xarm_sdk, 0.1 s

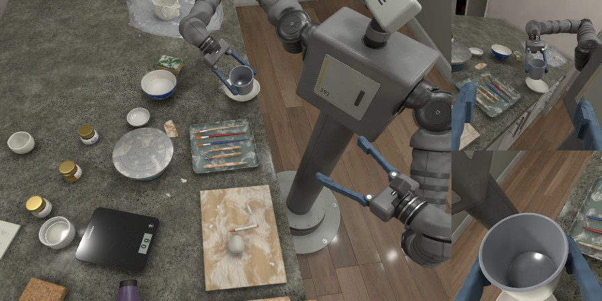R 198 -316 142, -19 81 -56, 96 3 -28, 83. L 364 143 325, -18 -95 -24, -97 13 20, 124. Camera 833 218 974, -38 -38 -84, -70 71 0
right.set_servo_cartesian([198.5, -316.4, 142.3, -153.3, -51.3, 70.5])
right.set_gripper_position(568)
left.set_servo_cartesian([364.3, 143.3, 325.2, 139.4, -71.7, -58.5])
left.set_gripper_position(850)

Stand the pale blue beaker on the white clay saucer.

right.set_servo_cartesian([163.0, -346.6, 122.5, -169.4, -56.3, 87.6])
right.set_gripper_position(546)
left.set_servo_cartesian([364.4, 143.2, 325.2, 139.5, -71.6, -58.6])
